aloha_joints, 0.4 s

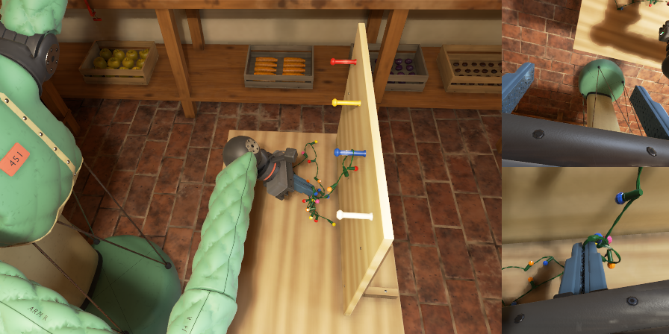R joints 82 26 -95 113 -151 85 84, 795 50 975, 77 1 -64, 10 -99 11, 2. L joints -19 134 37 107 131 -87 37, 656 344 1377, 0 0 -100, 0 -100 0, 110. Torso joints 685. Camera 745 -472 1777, -10 59 -80, 99 10 -6
[-0.336, 2.331, 0.639, 1.862, 2.292, -1.517, 0.648, 1.00, 1.427, 0.461, -1.651, 1.975, -2.641, 1.476, 1.464, 0.02, 0.685]

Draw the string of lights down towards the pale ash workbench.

[-0.335, 2.330, 0.639, 1.859, 2.293, -1.519, 0.645, 1.00, 1.432, 0.618, -1.663, 2.081, -2.634, 1.430, 1.441, 0.00, 0.683]
